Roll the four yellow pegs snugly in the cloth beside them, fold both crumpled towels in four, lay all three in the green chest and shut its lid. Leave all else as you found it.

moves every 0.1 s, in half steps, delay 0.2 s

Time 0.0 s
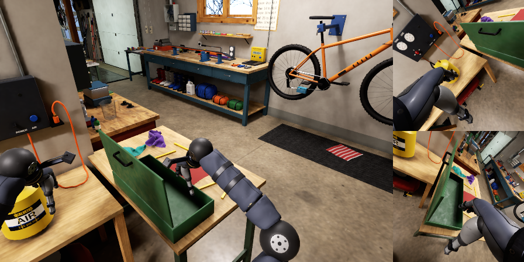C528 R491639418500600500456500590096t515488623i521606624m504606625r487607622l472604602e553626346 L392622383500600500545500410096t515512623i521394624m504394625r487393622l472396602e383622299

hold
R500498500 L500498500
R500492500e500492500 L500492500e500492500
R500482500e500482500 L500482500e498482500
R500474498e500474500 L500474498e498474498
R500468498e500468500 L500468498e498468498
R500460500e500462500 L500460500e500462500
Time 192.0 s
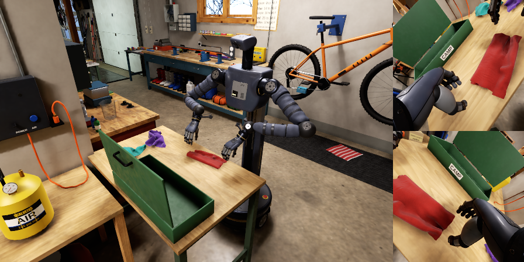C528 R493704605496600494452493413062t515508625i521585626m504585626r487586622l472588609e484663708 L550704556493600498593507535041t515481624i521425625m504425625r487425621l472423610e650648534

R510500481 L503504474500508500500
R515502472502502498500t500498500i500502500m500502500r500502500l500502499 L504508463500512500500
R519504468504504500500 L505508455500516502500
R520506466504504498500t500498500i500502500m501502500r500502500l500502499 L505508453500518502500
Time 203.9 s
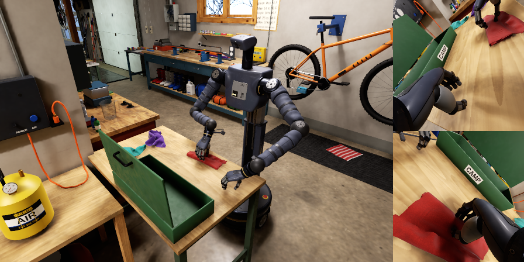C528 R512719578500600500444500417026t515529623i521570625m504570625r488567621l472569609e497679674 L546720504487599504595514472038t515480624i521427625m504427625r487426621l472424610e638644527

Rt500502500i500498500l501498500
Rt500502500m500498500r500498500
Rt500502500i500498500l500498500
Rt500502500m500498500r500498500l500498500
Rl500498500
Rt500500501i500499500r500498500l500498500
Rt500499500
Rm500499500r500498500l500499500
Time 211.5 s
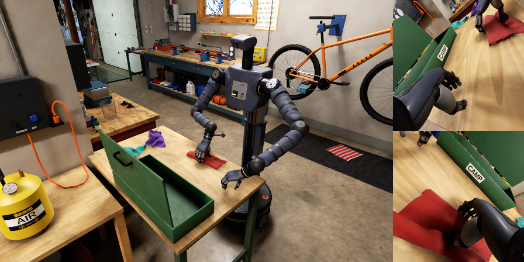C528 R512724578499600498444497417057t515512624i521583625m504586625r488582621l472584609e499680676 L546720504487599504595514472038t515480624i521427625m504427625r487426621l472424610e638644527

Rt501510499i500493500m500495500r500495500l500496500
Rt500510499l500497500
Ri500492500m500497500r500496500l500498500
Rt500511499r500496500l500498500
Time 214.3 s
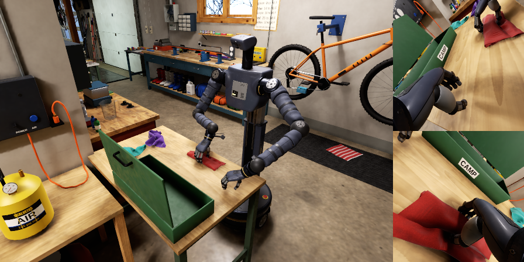C528 R511724577499600498431498428052t515513624i521580626m504580625r487579621l472577609e503682673 L547720504487599504595514472038t515480624i521427625m504427625r487426621l472424610e638644527

hold
hold
Rr500498500
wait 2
Rt501510499i499495499m500499500r501500500l500502501
R500500500t500501500i500502500m500504500r500505500l500508501
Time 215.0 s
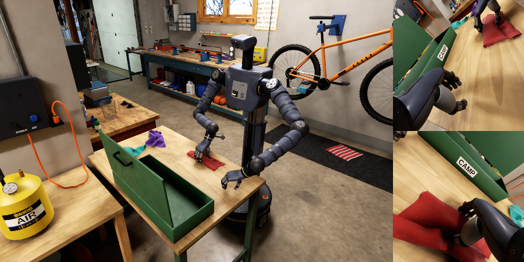C528 R511724576498600498429498429052t515513624i521580626m504580625r487580622l472577609e503683672 L546720504487599504595514472038t515480624i521427625m504427625r487426621l472424610e638644527

Rt500493500i500507500m500507500r500509500l501510500
Rt500491500i500508500m500508500r500508500l501510499
R500498500m500505500
Rl500503499
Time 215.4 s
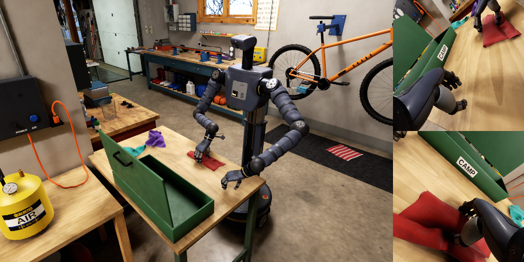C528 R511724576498600498429498429063t515508624i521586626m504587625r487587622l473588609e503683672 L546720504487599504595514472038t515480624i521427625m504427625r487426621l472424610e638644527

hold
R500500500
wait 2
R500496500 L501496506500498498500
R500490500 L502490514500494498500t500501500i500499500m500499500r500499500
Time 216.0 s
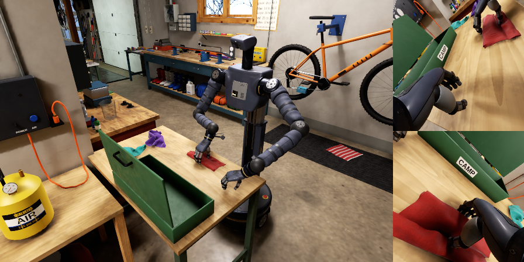C528 R511724576498600498429498429069t515505624i521589625m504589625r487589622l473589609e503683672 L546720504487599504595514472038t515480624i521427625m504427625r487426621l472424610e638644527

R500480502 L503480526498488498500
R500472502e488494497 L502472538498484496500t500502500i500498500m500498500r500498500l500499500
R500470504 L501466546499480494500
R498472504t500501500 L501466550499476494500t500502500i500498500m500498500r500498500l500498500
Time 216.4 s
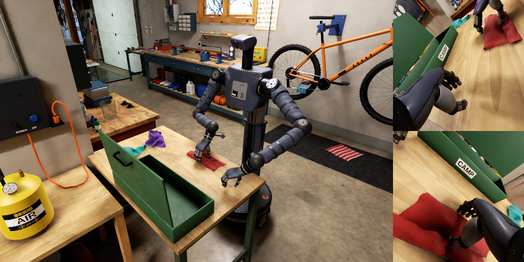C528 R511720576499600498429497429069t515505624i521589625m504589625r487589622l473589609e502682671 L547716509489599502597512479040t515481624i521426625m504426625r487425621l472424610e643639527

R498476504500498500500 L500472552500476496500m500498500
R499480506t500502500l499501500 L498478555502476496500t500502500i500498500m500498500r500498500l500497500
R497484512498496500500t500501500i500499500m500499500 L498486555502476496500
R498486518498494500500i500501500m500500501r500499500 L498492555500476496500t500502500m500498500r500498500
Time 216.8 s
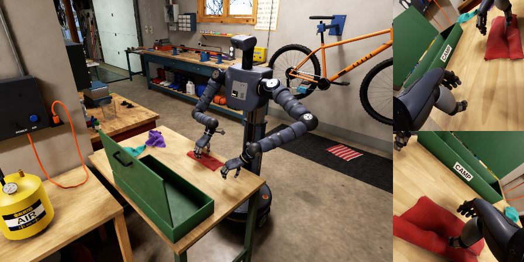C528 R510714578498600498430497429068t515506624i521589625m504589625r487589622l473589609e501681671 L547710522492600500600508498045t515483624i521423625m504423625r487423621l472421610e647633526

R497488526500494498500i500498500m500499500 L496496555502478498500i500499500m500499500
R497488530500494498500t500501500i500501500r500498500l500499500 L494498555502478500500i500499500m500499500l500499500
R496490533498494498500t500506500i500498500m500499500r500499500 L494500557502478500500m500499500r500499500
R496492535t500502500i500498500m500498500r500499500 L492500557502478500500t500501500i500499500r500499500l500499500
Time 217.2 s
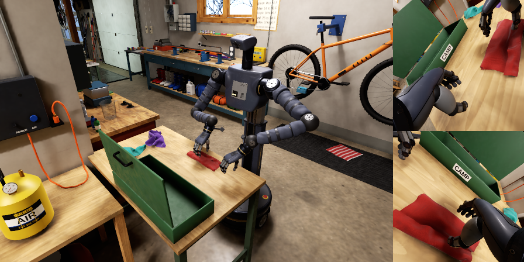C528 R510711583499600497433497425067t515506624i521588626m504588625r488587622l472589609e498680677 L546709534494600500599506515048t515484624i521422625m504422625r487421621l472419610e649635528

R496494537500496500500t500504500r500499500 L492500557502478500500i500499500m500499500e487528506
R496494535500494500500t500499500i500498500m500498500r500498500l500499500 L490500557502478500500t500502500i500498500m500499500r500498500l500499499
R496496533498494498500 L490500557502478500500m500499500
R495500531498494498500t500500501i500501500l500498500 L490502559502480500500t500502500m500498500l500498500
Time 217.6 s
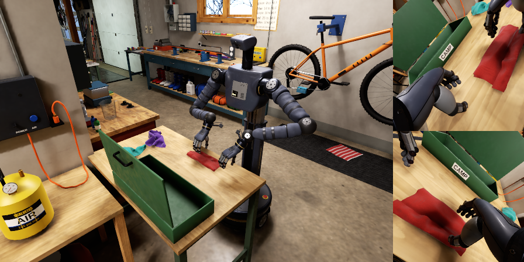C528 R509710590500600496436497423061t515510624i521586625m504586625r488586622l472588609e496679685 L545709545494600500596506529050t515485624i521421625m504421625r487420621l472419609e646642529

R495502529498494500500t500501500i500499500m500499500r500499500l500499500e486486536 L490502557502482500500i500499500
R495502529500494500500t501500500i500501500m499500500r500498500l500499500 L488502556502484500500t500502500i500498500r500499500l500498500
R495504529500496500500t500504500i500497500m500499500 L488506556500486500500m500499500
R495506529498496500500t500501500i500497500m500498500l500499500 L488512556500488500500m500499500r500498500
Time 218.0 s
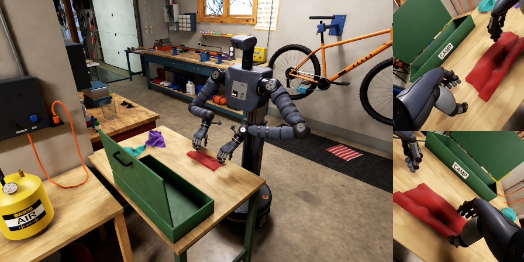C528 R508710596500600495439496421061t515510625i521586625m504585625r488585622l472586609e493676693 L542709557494600501590505542053t515487624i521419625m504419625r487419621l472417609e640652532

R495508529498496502500t500503500i500498500m500499500 L488514552500490500500
R495508525500496502500t500500499i500499500m500498500r500499500l500499500 L489514545500492498500
R498508518500496500500t500504500i500498500m500499500 L492512533500494498500
R499506510t500499500i500499500 L494506519500496500500
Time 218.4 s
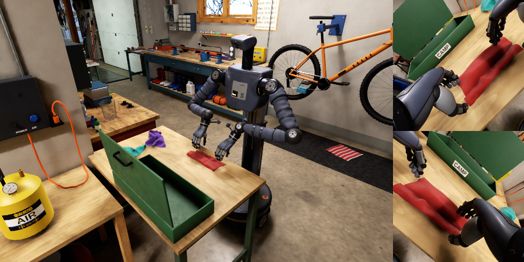C528 R507712603500600494442495419056t515512624i521583625m504583625r488583622l472585609e492674701 L540712569494600500587505550055t515488624i521418625m504418625r487417621l472416609e633662537

R498502504 L497504508
hold
L500500500
hold
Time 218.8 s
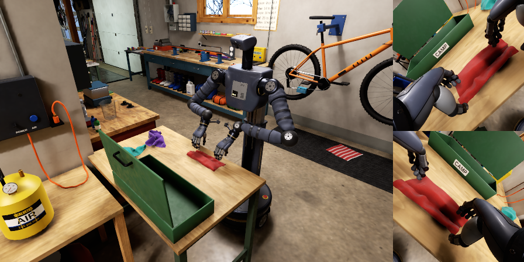C528 R507713604500600494443495418056t515511624i521582625m504583625r488583622l472585609e492673703 L539713571494600500586505551055t515488624i521418625m504418625r487417621l472416609e631664538

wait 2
R500506500t500503500i500499500m500499500r500498500l500498500 L500504500t500499500i500501500m500501500r500501500l501501500
R500512500t500507500i500496500m500498500r500494500l500494500 L502512500t500495500i500504500m500504500r500504500l501505500e500498498
R500522500t500505500i500495500m500495500r500495500l500495500 L502522500i500505500m500505500r500505500l500506500
R498530500t500504500i500495500m500495500r500495500l500495500 L502530500t500495500i500505500m500505500r500505500l500506500
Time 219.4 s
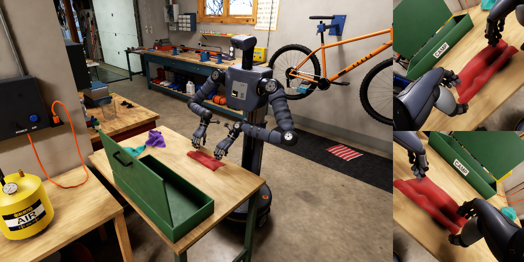C528 R507714604500600494443495418052t515514624i521581626m504582625r488581622l472582609e492673703 L539714571494600500586505551052t515487624i521420625m504420625r487419621l473417609e631664538

R500536500t500504500i500495500m500495500r500495500l500496500 L500534500t500496500i500505500m500505500r500505500l500504500
R500534500i500495500m500495500l500496500 L500532500t500496500i500504500r500504500
R500526500t500501500i500499500m500499500 L500524500t500498500i500502500m500501500
R500516502t500505499i500497499m500498499 L500516500t501489498i500506499m500503499
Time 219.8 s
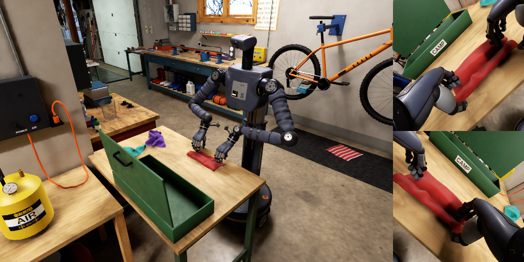C528 R506721604500600494443495418040t515520624i521574626m504575625r488574622l472576609e494675704 L539721571494600500586505551040t515481624i521426625m504426625r487425621l473424609e632666540

R500508502t500501500i500498500m500499500r500495500l500495500 Lt500498500i500502500m500501500
Rt500505500i500496500m500498500 Lt500501500i500499500
Rt500499500i500501500r500501500l500501500
Ri500501500m500499500r500503500
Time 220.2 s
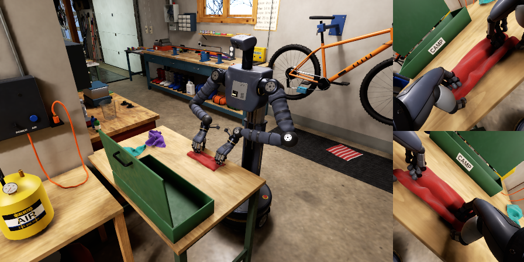C528 R506723604500600494442495418036t515522624i521571625m504574625r488570622l472572609e495675704 L539723571494600500586505551034t515477624i521429625m504427625r487426621l473424609e632666540

Rm500499500 L500500500
R500502500 L500506500
R500506500 L500510500
R500508500 L500512500
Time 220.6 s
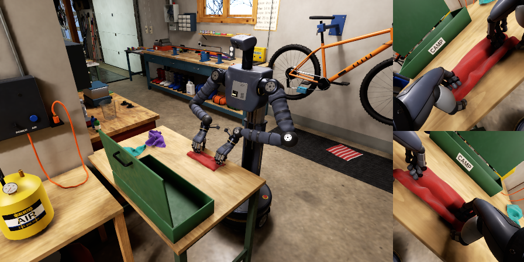C528 R506723604500600494443495418036t515521624i521572625m504573625r488573622l472575609e495675704 L539723571494600500586505551037t515479624i521427625m504427625r487426621l473424609e632666541

R500508498 L500510500
R500508498 L500512500
R500506500 L500514500t500500501
L500512500t501500501
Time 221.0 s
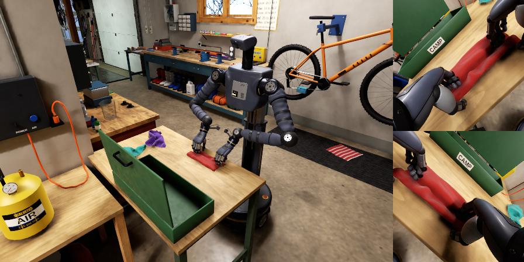C528 R506724604500600493443494418036t515521624i521572625m504572625r488573622l472575609e495675704 L539724571494600500586505551038t514479624i521427625m504427625r487426621l473424609e632667541

R498508498r500498500l500498500 L500510498t501498501i500502500m500501500r500502500l500502500
Rt501505500i500497500m500499500r500494500l500494500 Lt501496500i500503500m500502500r500507500l500506500
R498508498t501511498i500494499m500497499 L500510498t502488498i500506499m500504499l500506500
R496508496t502520496i500490498m500495499 L498508496t503479495i500510498m500506498r500505500l500505500
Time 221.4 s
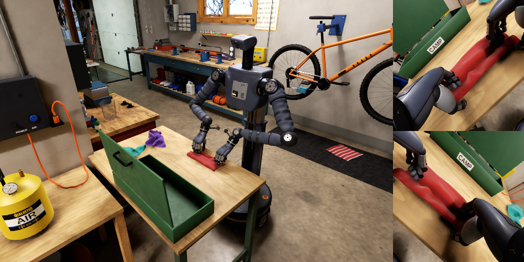C528 R507724604500600493443494418036t515521624i521572625m504572625r488571622l472573609e495675704 L539724571494600500586505551036t514479624i521428625m504428625r487428621l473426609e632667541

Rt502521495i500490498m500494499r500498500l501498500 L495508494t503477494i500510498m500506498r500503500l500503500
R496504496t502518495i500490498m500494499r500497500l500497500 Lt502481494i499510498m500507499r500503500l500504500
R498504498t501514495i500491497m500494499r500496500l500496500 L498504498i499507499m500506500r500504500l500504500
R498506498t500507498i500494499r500495500l500495500 L498506498t500495499i500506499m500505500r500504500l500505500
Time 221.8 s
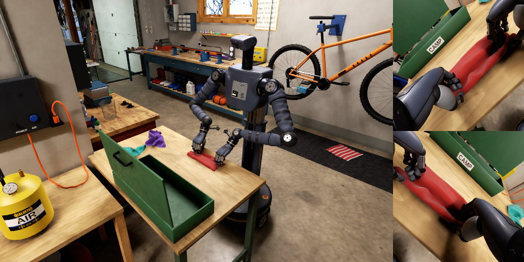C528 R506725603500600493443494418002t517545619i521559623m504564623r488565622l472567609e495676704 L538725570494600500586505551002t517455618i521441623m504436623r487435621l472433609e631667541

R498506496m500496500r500495500l500495500 L498508498m500504500r500504500l500504500
R498504496t500504499 L498508498t500497500r500504500l500504500
R498506496i499494499m500497501r500497500l500497500 L498510498t500496499i500505499m500503500r500503500l500503500
R496508496t500504499r500497500l500497500 L498510496r500503500l500503500
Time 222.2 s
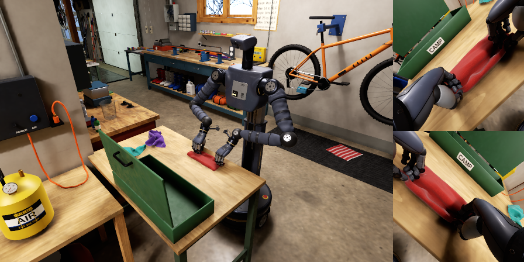C528 R506725602499600493443494418000t517545619i521559624m504560623r488560622l472562609e495676703 L538725570494600500586506551000t517455619i521442623m504440623r487440621l472438609e631667541

R496508496t500507498i500493498m500497500 L498510496t500494498i500507498m500503500
R496508496t501510496i500492497m500497499r500497500l500498500 L498510496t501490496i499508497m500504499r500502500l500502500
Rt501512495i500490497m500497499l501498500 L498510496t501489495i499509497
R496508496t501514494i499489496m500496499 L497508494t501487495i499510497m500504499
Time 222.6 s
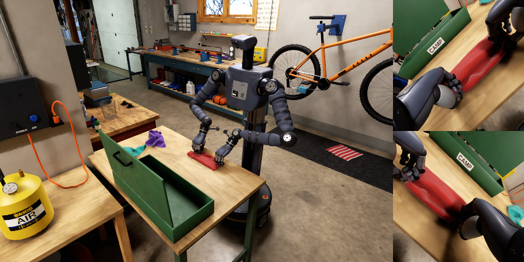C528 R505725602499600493443494418000t517544620i521558624m504557623r488557622l472559609e495676703 L537725570493600500586506551000t517455619i521442624m504443623r487443621l472441609e631667541

R496508496t501515494i499488496 L497508494i500511497r500501500l500501500
R496508496m501495498r500499500l500499500 L495510494t501486494i500512496m501504499r500502500l500502500
R496508496t501516493i500487495l500499500 L495510494
R496508496m501494498r500498500l500498500 Lt501485493i499513495l500502500
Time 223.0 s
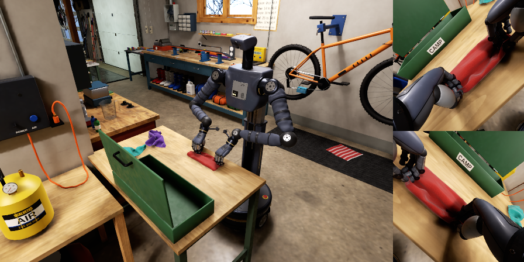C528 R505725601499600493443494418000t517545621i520558625m504557624r488555622l473557609e495676702 L537725570493600500586506551000t517455620i521442624m504445623r487444621l472442609e630667541

R496508496t501516493 L498508496m500504499
L498508496r500501500
Ri499486495
Rt501517492 L500510496
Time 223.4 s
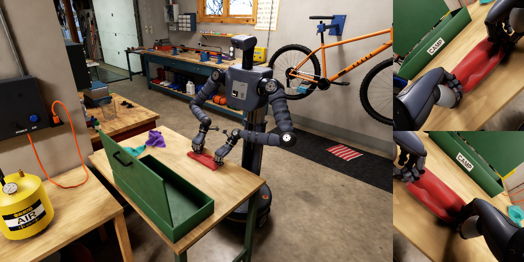C528 R505725601499600493443494418000t517545621i521558625m505557624r488554622l473556609e495676702 L536725570493600500586506551000t517455620i520442624m504446623r487446621l472444609e630667541

hold
L500510496
Rr500499500l500499500
Rm500494498
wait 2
R498498498i499485494 L500498496
R496488496t501518492 L497488494
R491474493502500500500 L493474493502498500500t501484493i500514495r500501500l500501500
R491462493502500500500m500493497 L491464493
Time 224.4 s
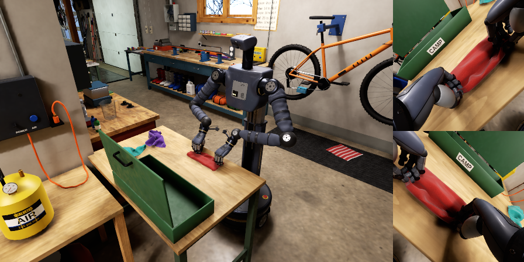C528 R504724601500600494443495418000t517545621i521558625m504557625r488553622l473555609e494676702 L536724569494600500586505551000t517454620i520442625m504446623r487446621l472444609e630667541

R491458491r500499500l500499500 L489460491m500504498
R487460487i499484494 L485458488i499515495l501501500
R482460482t501518491 L482460482r500501500
R480460480502500498500 L480460480t501484493m501505499
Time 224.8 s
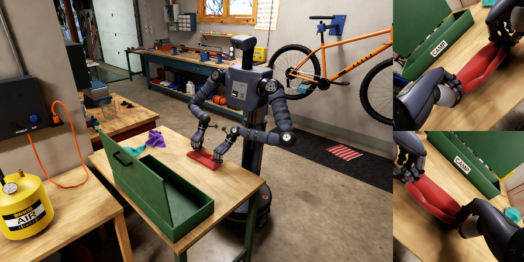C528 R502715599500600494443495418000t517545621i521558625m504557625r488552622l473554609e492674699 L533716567494600501585505552000t517453620i522442625m504446623r487447621l472445609e628665538

R476462479t501519491 L476460479i498515494l500501500e478480482
R473464475 L473464477t501483492i498516494r500501500
R471472473e481486474 L471472473m500506498r500502500l500502500
R471480473m500492497e483486476 L471478471m500506497
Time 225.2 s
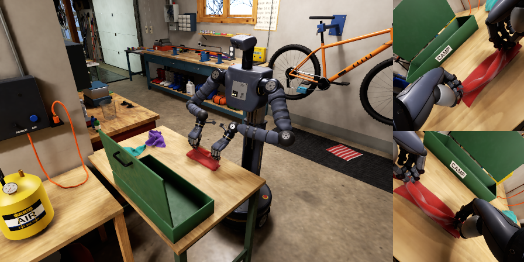C528 R497707594501600495442496418000t517545621i522558626m504557625r488552622l473554609e488672693 L528707562494600501585505552000t517453621i522442626m505447624r487448621l473446609e624661535

R471490471e487490477 L469488471t501482491i498517493
R469496471i498483494r500499500 L469496471
R467500471m501494497l500499500 L468500469
R466500469t501519491 L468500469
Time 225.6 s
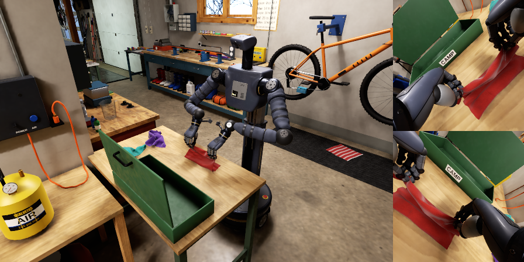C528 R490704588501600495443497418000t518545621i522558626m503553624r488551622l473554609e485670688 L522704556494600501585505552000t517454621i521442626m504447624r487450621l473448609e619659533

R468500469i499483493r500499500 L469500471
R471500473l500499500 L471500471
R480500480i499482493 L477502478
R487500487 L487500487
